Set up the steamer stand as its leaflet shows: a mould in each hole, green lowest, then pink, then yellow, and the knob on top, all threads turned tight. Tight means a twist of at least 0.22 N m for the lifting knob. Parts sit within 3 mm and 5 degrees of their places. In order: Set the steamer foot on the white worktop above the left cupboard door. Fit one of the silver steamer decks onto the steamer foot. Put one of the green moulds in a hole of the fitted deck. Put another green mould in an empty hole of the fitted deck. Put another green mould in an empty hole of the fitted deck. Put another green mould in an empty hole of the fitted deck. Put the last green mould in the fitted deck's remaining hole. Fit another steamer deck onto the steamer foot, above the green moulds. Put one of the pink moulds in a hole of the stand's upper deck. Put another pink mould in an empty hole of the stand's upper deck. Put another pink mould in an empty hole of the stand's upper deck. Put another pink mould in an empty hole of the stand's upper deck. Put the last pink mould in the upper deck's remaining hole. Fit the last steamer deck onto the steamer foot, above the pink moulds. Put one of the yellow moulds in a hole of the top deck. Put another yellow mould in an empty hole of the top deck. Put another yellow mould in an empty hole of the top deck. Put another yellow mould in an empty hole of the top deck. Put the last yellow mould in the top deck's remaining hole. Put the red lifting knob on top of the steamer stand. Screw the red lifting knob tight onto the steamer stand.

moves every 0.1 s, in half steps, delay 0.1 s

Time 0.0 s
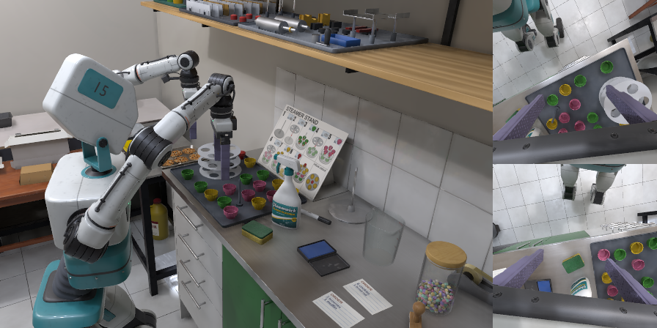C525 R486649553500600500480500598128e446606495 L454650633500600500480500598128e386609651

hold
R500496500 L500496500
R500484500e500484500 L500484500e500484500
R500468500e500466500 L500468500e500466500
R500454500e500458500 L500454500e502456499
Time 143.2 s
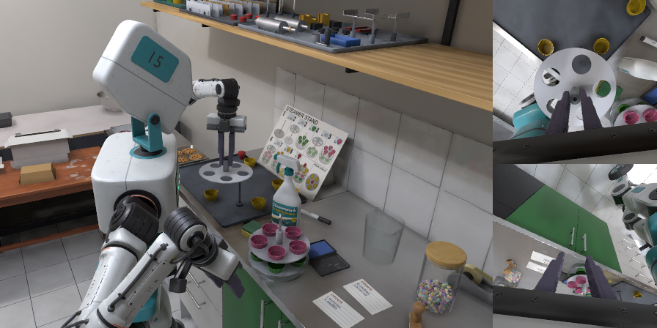C525 R496668441529587540420499560044e427662390 L489663589498600494598501480020e450616653

L527468394496510500500
L534476395497510499500e567452423
L539484397500512500500e565456415
L551494402502514499500e567468409
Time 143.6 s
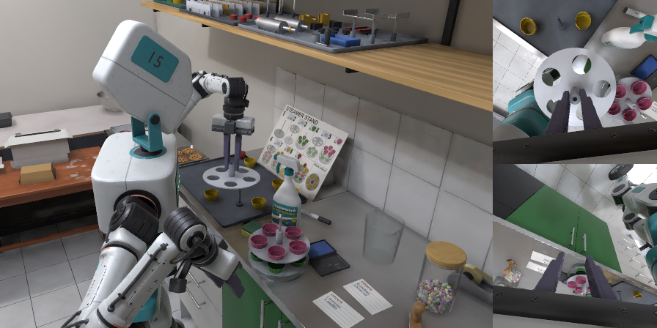C525 R496668441529587540420499560044e427662390 L495656566497600493596501473020e466604638

L561506408503516496500e566482407
L570516414504516495500e560494406
L571522421506516494500e554502407
L564520433504514495500e542504418
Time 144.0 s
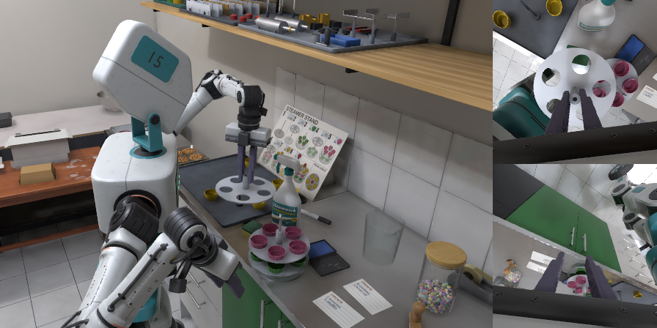C525 R496668440530587540420499560044e427662390 L507657546497600497592501462020e480600617

L550516450503512496500
L529510473
L510504493501502497500
L503498501
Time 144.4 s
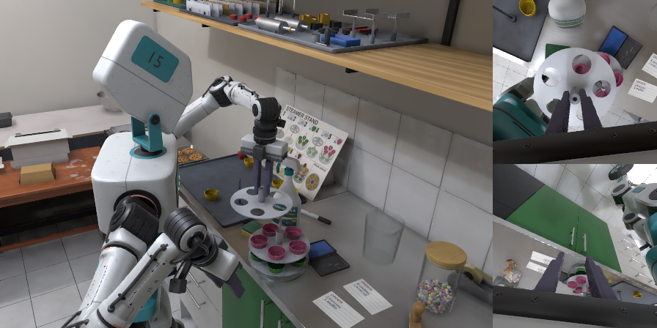C525 R496668440529587540420499560044e427662390 L517661535499600500589501454020e487601603

hold
hold
hold
L521500484
L542500468500498500500
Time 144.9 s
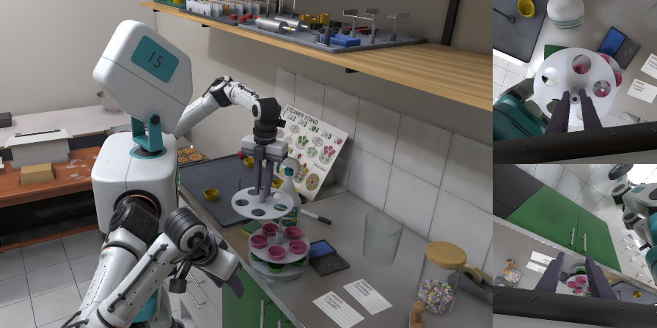C525 R496668440529587541420499560044e427662390 L518661535500600500589500454020e487601603

L552502458
L554504457499498498500
L540506469499498498500
L523508483
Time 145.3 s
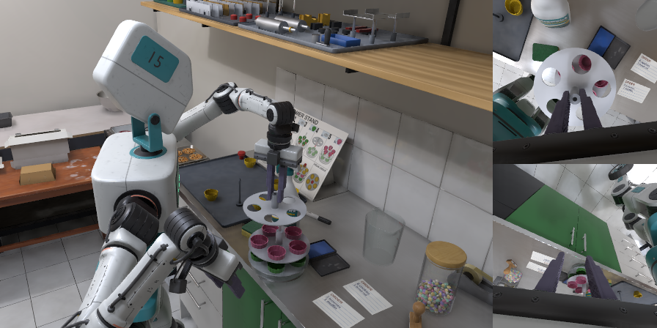C525 R496668440529587541420499560044e427662390 L528661526499600500589501455020e491604591

L510508493
L504510498e499498498
L500512500
L500510500
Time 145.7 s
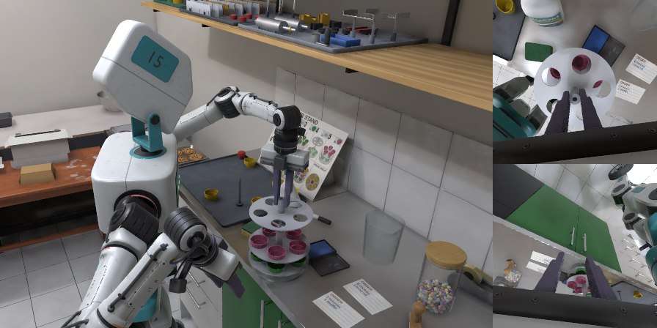C525 R496668440529587541420499560044e427662390 L531664524500600500590500456020e492605588

L500506500
hold
hold
L500522500
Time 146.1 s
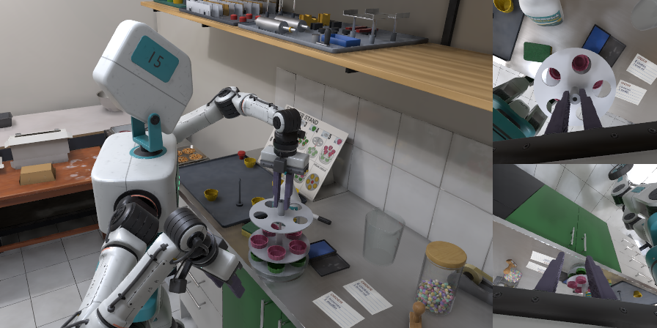C525 R496668440529587541420499560044e427662390 L531665524500600500590500456020e493606588

L500546500
L500554500
L500548500e508516507
L500536500e505510504
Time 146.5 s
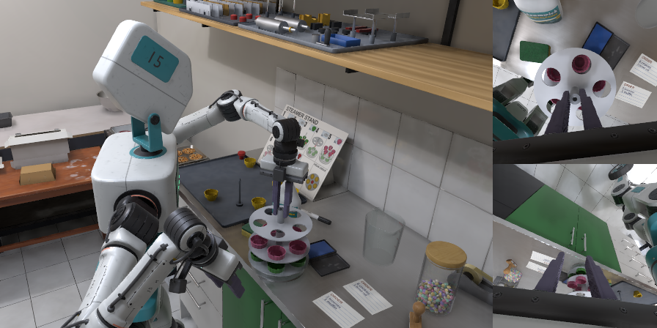C525 R496668440529587541420499560044e427662390 L531673524500600500590500456020e494609589

L500524500500500500524e503506501
L500512500
hold
hold
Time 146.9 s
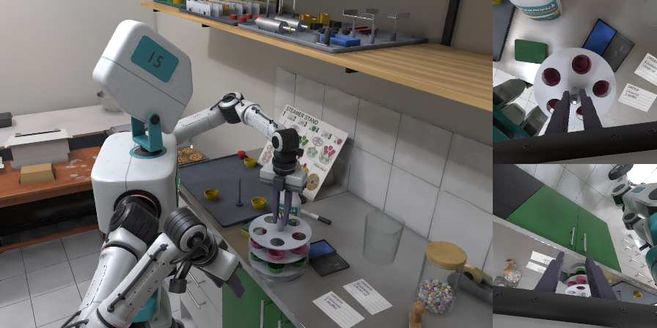C525 R496668440529587541420499560044e427662390 L531679524500600500590500456020e495611590

hold
hold
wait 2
L498468505500500500521
L496438518498502501500
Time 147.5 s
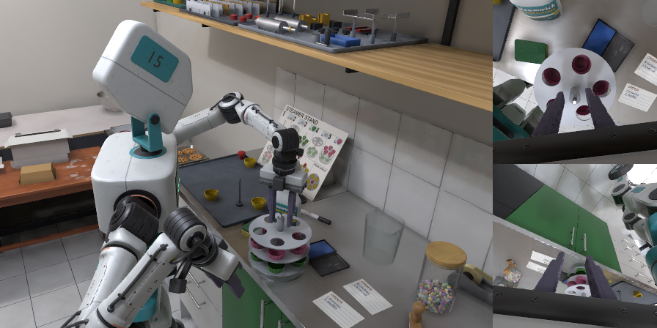C525 R496668440529587541420499560044e427662390 L531679524500600500590500456044e495611590

L490432544495504503500
L485440572491508505500e477480574
L480446586491508505500e470484587
L477454592493508504500e469492585
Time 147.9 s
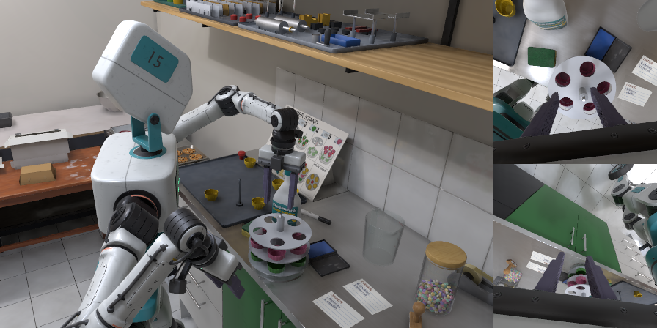C525 R496668440529586541420499560044e427662390 L529666533498600496588500453065e491606600

L474468594e464498585
L469486599e461502583
L465506599504498500500e457508580
L461522596508496498500e453512578
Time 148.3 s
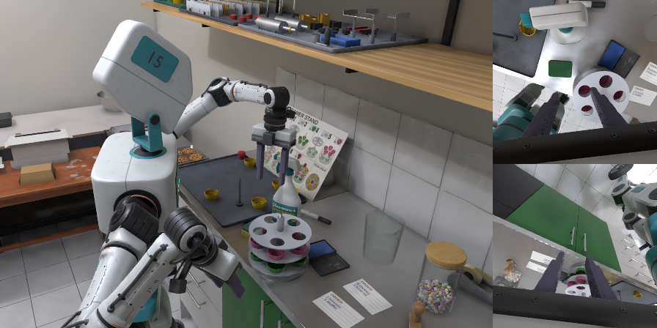C525 R496668440529586541420499560044e427662390 L524659554497600493586499449065e483606619

L460532594512494496500e451516572
L460536594513492495500e448520567
L459538593513490495500e446524564
L461540592512490496500e444526560
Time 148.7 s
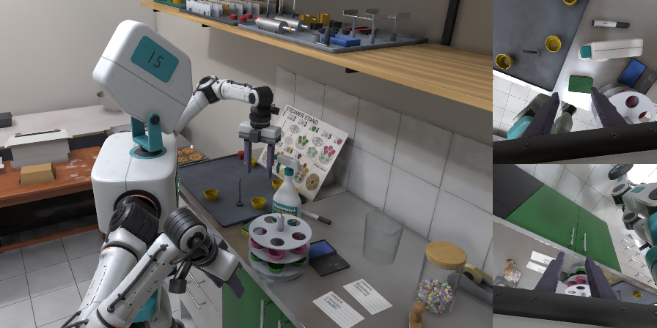C525 R496668440529586541420499560044e427662390 L515665575501600500588499453065e472609636

L469540594512492496500e444532556
L477542597511494499500e445536550
L495544596509496500500
L516544592
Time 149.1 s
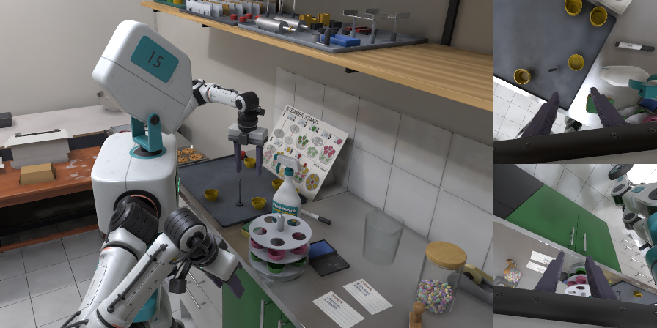C525 R496668440530586541420499560044e427662390 L508674596504600508591500459065e459617649

L535544586500500500500
L551542582496500502500
L560542577496502502500
L562542573496502502500e511512499
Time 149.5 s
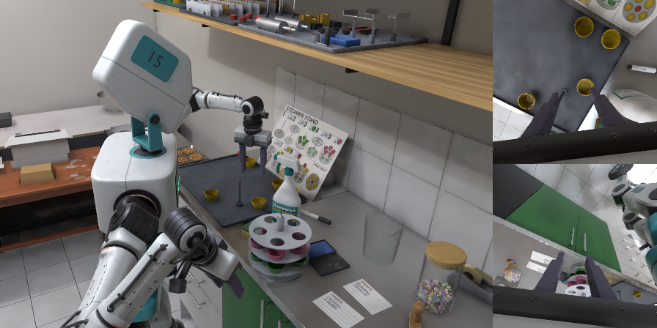C525 R496668440530586541420499560044e427662390 L515684616503600508591500460065e453625655

L564540572496502502500
L565538574496504500500
L564540572496504500500
L563538570496502500500
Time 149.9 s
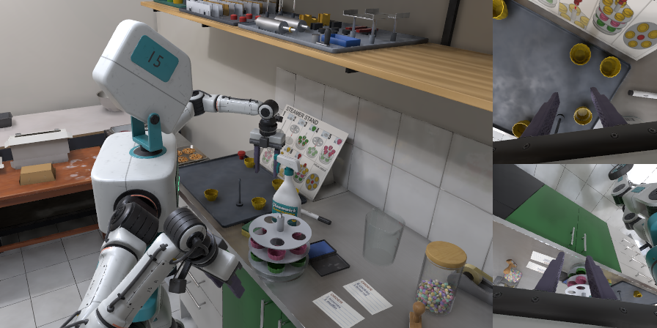C525 R496668440530586541420499560044e427662390 L528693632500600504591501458065e457628654

L555532559496502500500
L544524544497502499500
L526512522
hold
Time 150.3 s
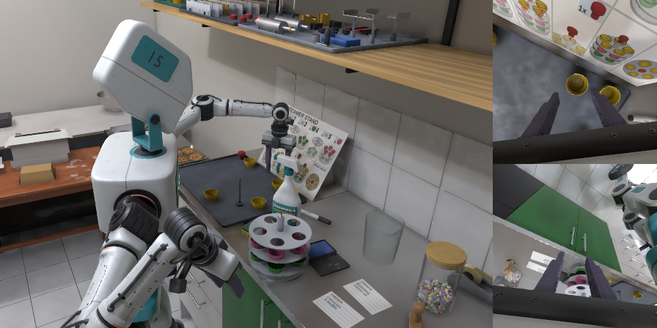C525 R496668441530587541420499560044e427662390 L540700645499600500590501456065e465632650

L504498498
hold
L502504499
L504524498
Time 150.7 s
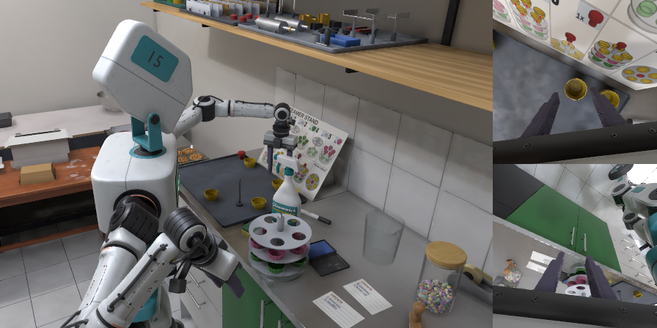C525 R496668440530586541420499560044e427662390 L541701646499600500590501456065e466632650

L505544497e505508497
L504550500
L503542501500500500481
L500528500
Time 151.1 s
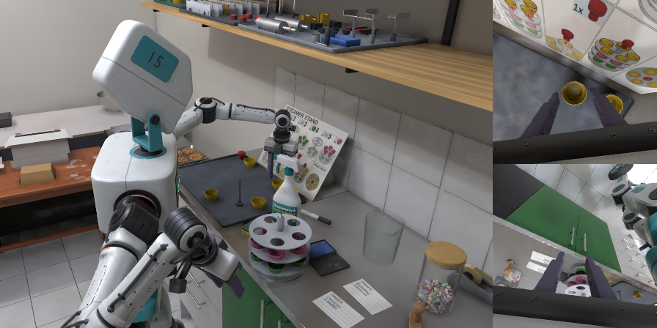C525 R496668440529587541420499560044e427662390 L542709646500600500590501456065e467634649

L500512500
hold
hold
hold
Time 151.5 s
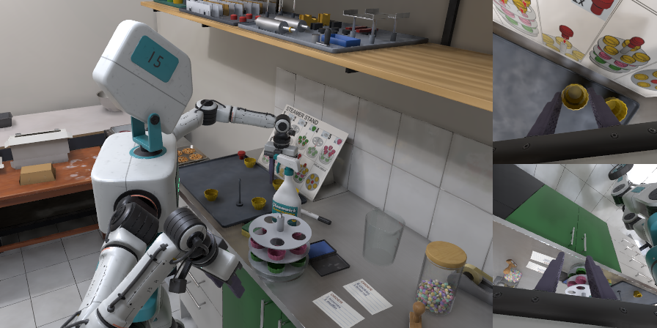C525 R496668440530587541420499560044e427662390 L542712646499600500590501456053e467635649

hold
hold
L500500500500500500493
L500500500500500500504
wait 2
L495468496
L488436486500496500500
L471428463498492501500
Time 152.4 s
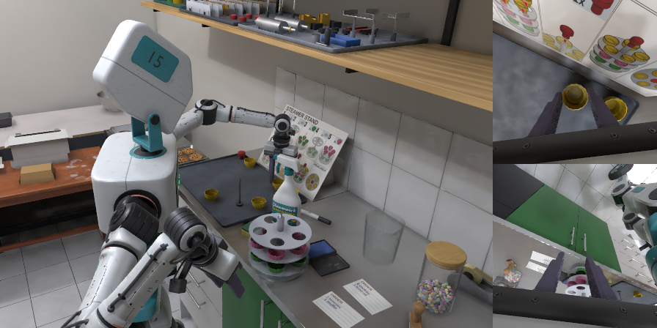C525 R496668441529587541420499560044e427662390 L541710646500600500590500456051e467635650

L455434442496488502500
L446436434496484502500e465474515
L441438429496484502500e465474512
L442440427496484502500
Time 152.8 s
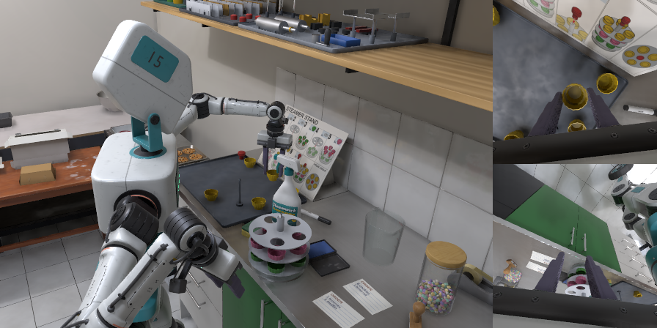C525 R496668441529587541420499560044e427662390 L533695635500600499593499464051e459629653

L445444423496484505500
L446450418496486505500
L448456412495488503500
L450464409495490503500e501476493
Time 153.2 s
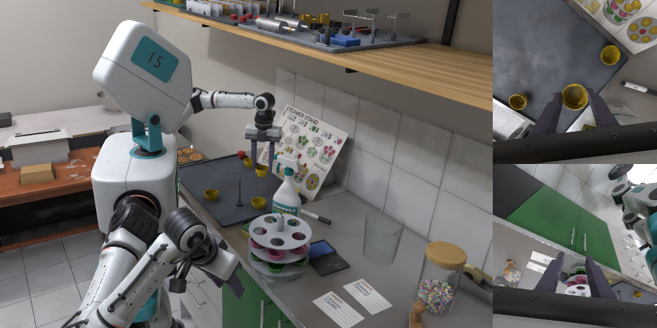C525 R496668441529587541420499560044e427662390 L520682618500600497597500475051e455625654

L455470404495492503500
L465474398495496503500
L477476394
L492480393496504502500e551462456
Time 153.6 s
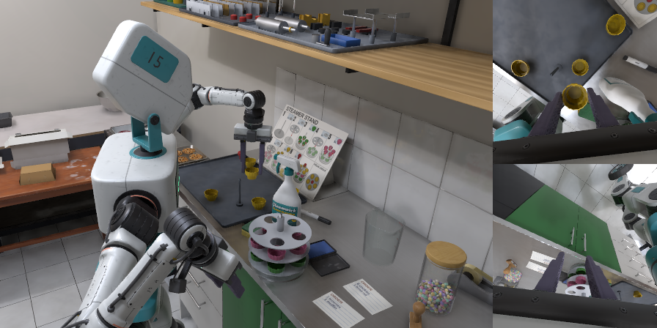C525 R496668440529587541420499560044e427662390 L511675598499600495598500481051e457620651

L507484391498508501500e561460444
L521490395500512500500e570466432
L532492399502516499500e572470422
L536492399504516498500e568474415
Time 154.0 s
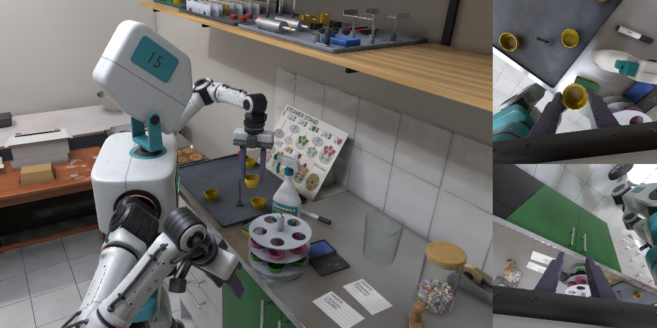C525 R496668440530587540420499560044e427662390 L512671575498600495597501476051e470612639

L539492399503516496500e562480409
L539492399503516496500e554484407
L539492404503516496500e546488404
L533492418503514496500e535494417
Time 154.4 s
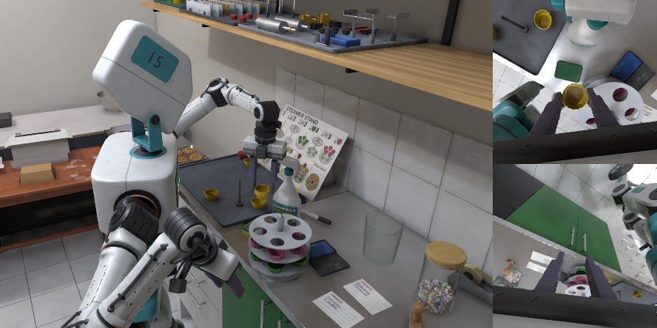C525 R496668440529587540420499560044e427662390 L520670552498600498593501464051e484607619

L525494437501512497500e525498437
L513498466e511498467
L504500491
hold
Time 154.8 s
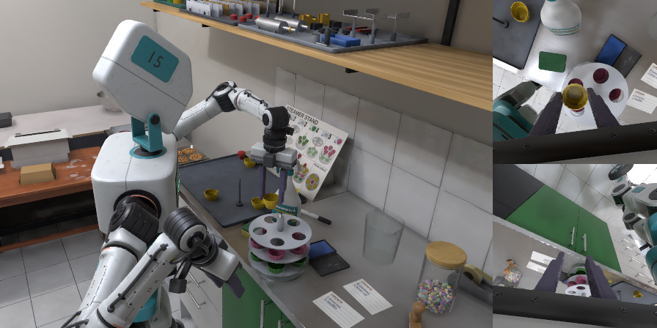C525 R496668440530587541420499560044e427662390 L525669538499600500590501456051e490606604

hold
L502524499
L502548499
L501558502
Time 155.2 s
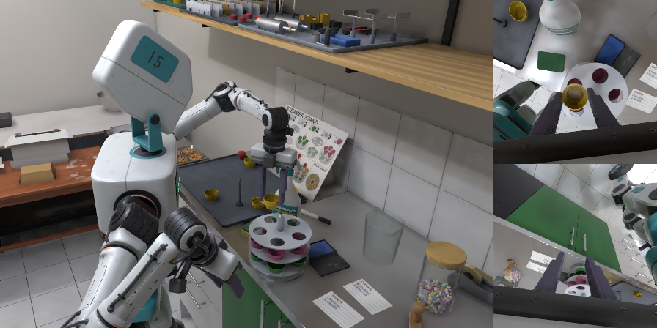C525 R496668440530586541420499560044e427662390 L525670538500600500590500456051e490607605

L501552502
L500544500e505512502
L500534500500500500514
L500518500
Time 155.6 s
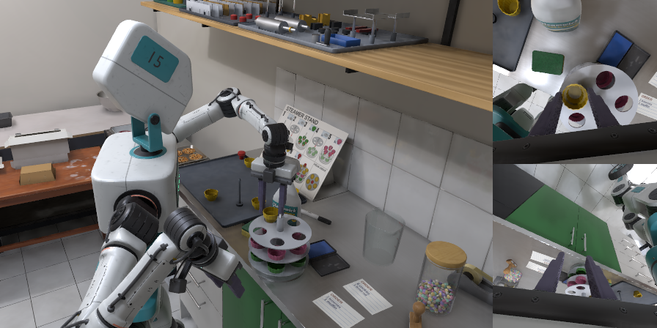C525 R496668441529587541420499560044e427662390 L525682538500600500590500456051e492611606

L500506500
L500500500
hold
hold
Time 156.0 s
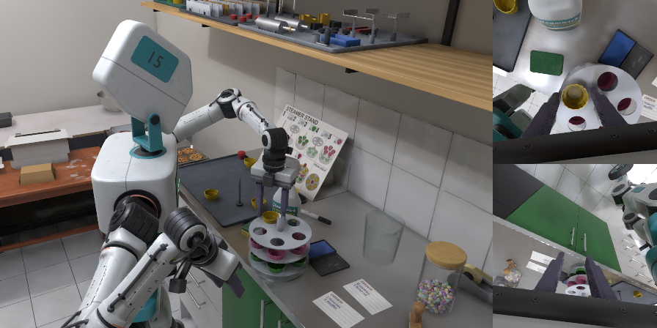C525 R496668440530586541420499560044e427662390 L525684538500600500590500456065e493612606

L497472511
L491446525
L477456558
L464482588e458492582
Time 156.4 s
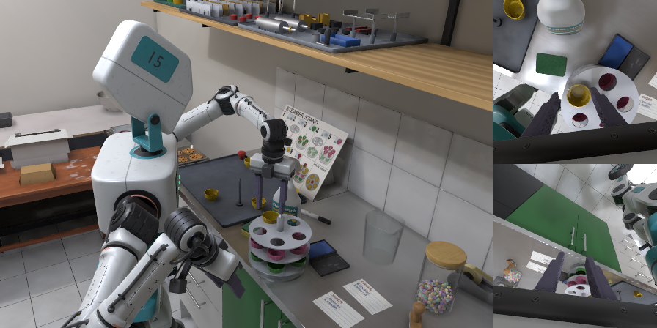C525 R496668440529586541420499560044e427662390 L524677542500600500590500456065e491610608

L460496602e449498591
L458496603e444506590
L457496601e439514585
L458496603e435520581
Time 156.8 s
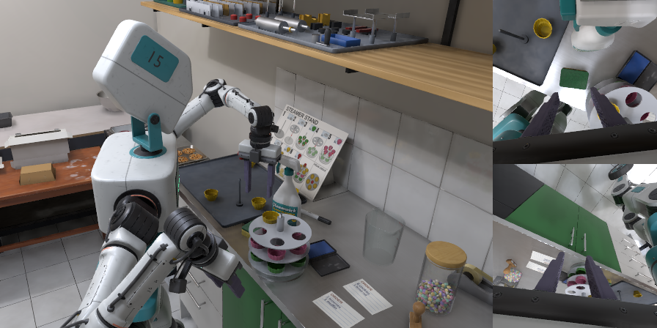C525 R496668440529586541420499560044e427662390 L515676564500600499590499456065e480610628

L461498603e430524577
L464500606e426528570
L469504606e424534562
L474506607e425538554
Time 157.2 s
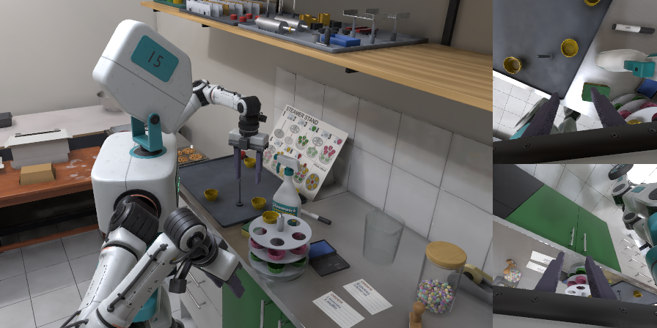C525 R496668440529586541420499560044e427662390 L507675587500600499590499456065e464615646

L481510608e429540545
L487514610e434544538
L494518610e439544531
L500522609e446538522
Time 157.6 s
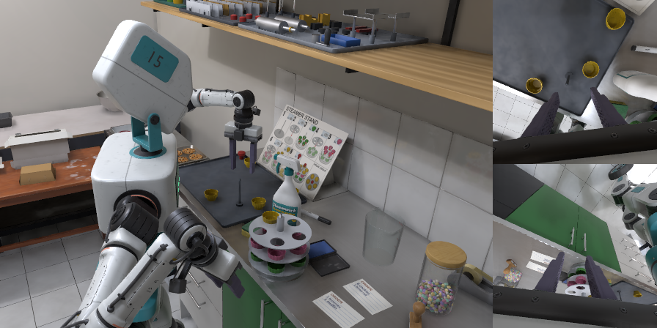C525 R496668440530586541420499560044e427662390 L503678611500600499590499456065e447625657

L504526607e454532516
L508526607e463526511
L513528607
L513530607
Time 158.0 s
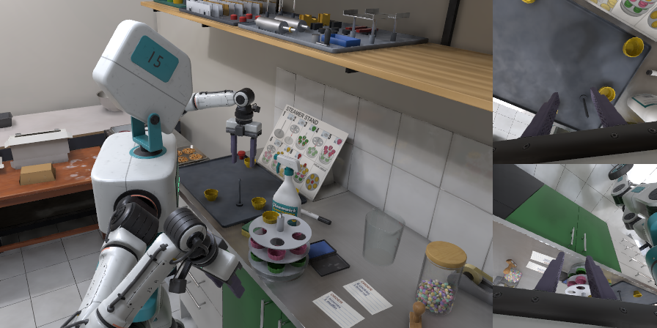C525 R496668440530586541420499560044e427662390 L504683634500600499590500456065e437632661

L514528606
L515528608
L515528608
L514528606
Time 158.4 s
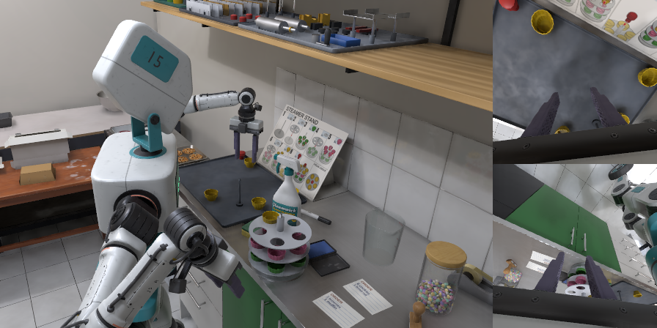C525 R496668440530586541420499560044e427662390 L507690658499600499590500456065e434636662

L514528606
L514530606e525492496
L516530605e535488493
L518526604
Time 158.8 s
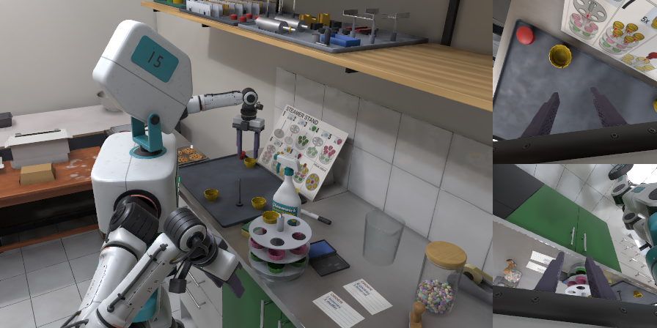C525 R496668440530586541420499560044e427662390 L509696681499600498590500456065e437636661

L515522590
L510518569
L508510539
hold
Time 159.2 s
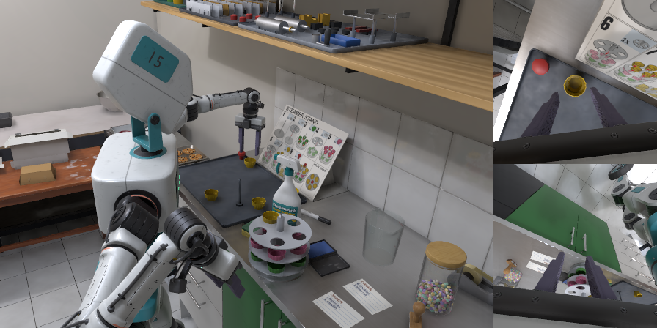C525 R496668441530586541420499560044e427662390 L511701698499600499590500456065e448635658

hold
hold
L504524500
L506548499
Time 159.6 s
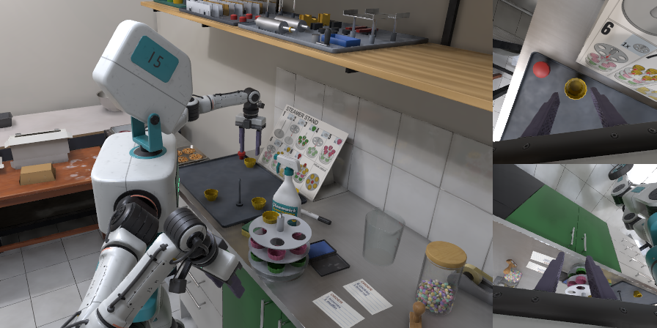C525 R496668440530586541420499560044e427662390 L512701699500600500590500456065e449635658

L504552500
L503542501500500500481
L500526500
L500512500
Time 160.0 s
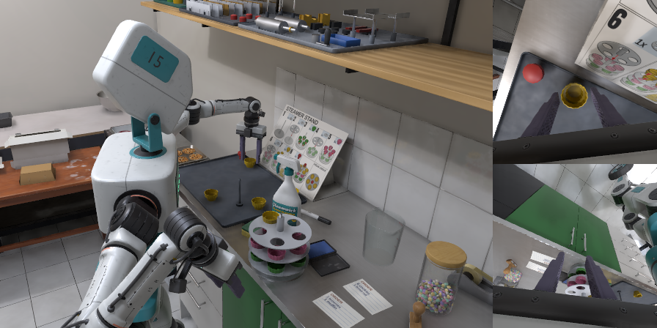C525 R496668440529587541420499560044e427662390 L513711699499600500590500456065e450639658

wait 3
L500502500500500500493
hold
hold
L498470492
